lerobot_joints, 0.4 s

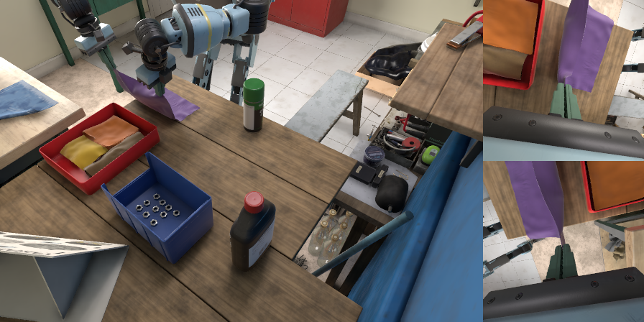R joints 133 30 -110 87 114 -74 -23, 548 -133 148, -7 18 -98, 95 -27 -12, 2. L joints 116 15 -85 56 103 -93 -64, 609 91 145, -18 -21 -96, -95 27 12, 2. Torso joints 401. Base. Camera 1281 628 750, -61 -24 -75, -36 93 -1
{"right_j1.pos": 132.7, "right_j2.pos": 30.2, "right_j3.pos": -109.9, "right_j4.pos": 87.1, "right_j5.pos": 114.1, "right_j6.pos": -73.7, "right_j7.pos": -22.7, "right_grip.pos": 2, "left_j1.pos": 116.2, "left_j2.pos": 15.4, "left_j3.pos": -85.2, "left_j4.pos": 56.0, "left_j5.pos": 102.9, "left_j6.pos": -93.1, "left_j7.pos": -63.7, "left_grip.pos": 2, "t1.pos": 400.6, "forward.pos": 0.0, "left.pos": 0.0, "turn_left.pos": 0.0}

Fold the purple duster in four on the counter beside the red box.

{"right_j1.pos": 129.0, "right_j2.pos": 28.7, "right_j3.pos": -110.1, "right_j4.pos": 82.0, "right_j5.pos": 111.7, "right_j6.pos": -72.0, "right_j7.pos": -25.9, "right_grip.pos": 0, "left_j1.pos": 114.1, "left_j2.pos": 9.8, "left_j3.pos": -85.6, "left_j4.pos": 44.9, "left_j5.pos": 100.7, "left_j6.pos": -91.6, "left_j7.pos": -69.9, "left_grip.pos": 1, "t1.pos": 400.8, "forward.pos": 0.0, "left.pos": 0.0, "turn_left.pos": 0.0}
